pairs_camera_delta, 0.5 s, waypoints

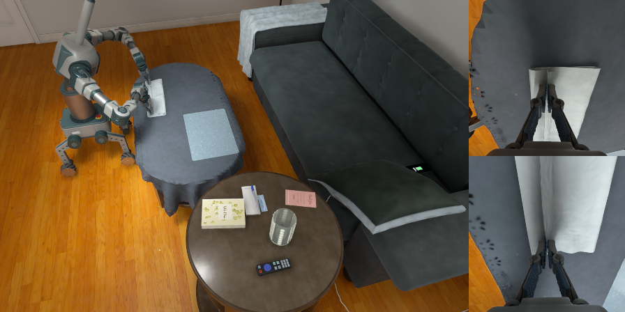R -579 -304 2241, 14 61 78, 97 -26 3, 3. L -656 -565 2468, 14 63 76, 97 -25 3, 2. Base. Camera 1521, 1 -66 -75

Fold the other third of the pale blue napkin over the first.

R: position x=-5 y=+1 z=-3 rotation rx=-1.6 ry=-3.7 rz=+3.3 grip=+39 | L: position x=-2 y=-3 z=+0 rotation rx=-0.4 ry=-4.0 rz=+3.4 grip=+40 | base forward=+0 left=+0 turn_left=+0.0
